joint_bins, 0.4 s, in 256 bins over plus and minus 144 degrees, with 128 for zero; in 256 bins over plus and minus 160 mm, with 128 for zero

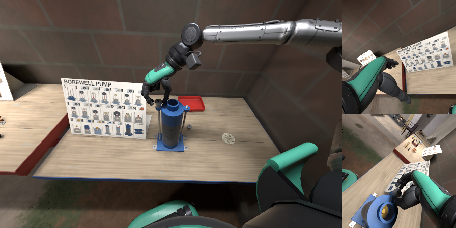R joints 131 53 -121 110 129 -50 -34, 448 -104 1037, -3 0 -100, 25 97 -1, 30, tips 15 24 124, 23 69 125, 6 69 125, -10 41 63, -22 39 57. L joints 92 62 -40 120 79 -109 47, 425 246 1211, 0 0 -100, -100 0 0, 96, tips 15 12 123, 21 -106 124, 4 -106 125, -13 -107 122, -28 -104 102. Torso joints 254. Base. Head -20 40. Camera 128 -30 1308, 64 -26 -72, -34 -94 4

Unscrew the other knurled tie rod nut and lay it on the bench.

142 124 116 139 101 135 182 78 128 128 128 128 128 128 128 128 128 128 128 129 129 128 129 128 128 128 128 128 128 128 255 128 128 128 128 128 128 128 128 128 128 128 128 128 128 128 127 128 128 128 128 128
